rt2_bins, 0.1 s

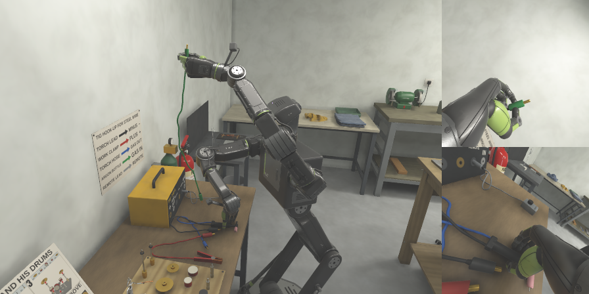R 302 -72 19, 12 -6 -99, -43 -90 0, 32, tips 15 23 124, 21 70 125, 4 70 126, -13 71 122, -27 72 109. L 477 -54 841, 31 -91 29, -95 -32 1, 1, tips 16 -34 106, 18 -56 110, 7 -45 62, -10 -43 56, -22 -42 51. Base. Camera 706 1107 947, -28 -88 -38, -95 30 1

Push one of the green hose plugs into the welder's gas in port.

0 128 128 136 128 128 128 171 128 128 128 128 128 128 128 128 128 128 128 128 128 128 128 128 128 128 128 128 128 255 128 128 128 128 128 128 128 128 128 128 128 128 128 128 128 128 128 128
